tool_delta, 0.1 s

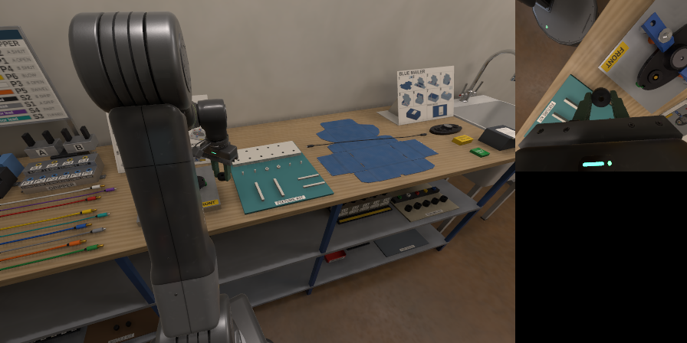R -120 492 581, 1 100 0, -89 1 46, 34. Camera 627, 0 63 77, 100 0 0

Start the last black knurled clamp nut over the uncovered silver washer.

R539555500499500454490
